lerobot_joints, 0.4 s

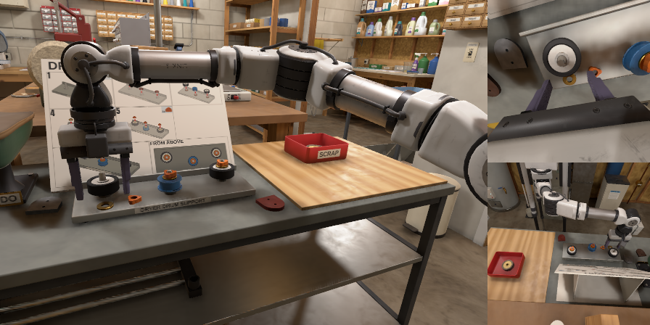R joints -12 103 -95 72 -77 90 -95, 655 459 850, 0 0 -100, -2 -100 0, 68. Torso joints 511. Base. Camera 82 455 1105, 84 -42 -35, -43 -90 4
{"j1.pos": -11.6, "j2.pos": 102.8, "j3.pos": -94.7, "j4.pos": 72.2, "j5.pos": -76.7, "j6.pos": 89.6, "j7.pos": -95.4, "grip.pos": 62, "t1.pos": 511.0, "forward.pos": 0.0, "left.pos": 0.0, "turn_left.pos": 0.0}

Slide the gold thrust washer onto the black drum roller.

{"j1.pos": -11.5, "j2.pos": 102.9, "j3.pos": -94.5, "j4.pos": 73.5, "j5.pos": -76.5, "j6.pos": 89.5, "j7.pos": -94.3, "grip.pos": 34, "t1.pos": 511.0, "forward.pos": 0.1, "left.pos": 0.0, "turn_left.pos": 0.0}
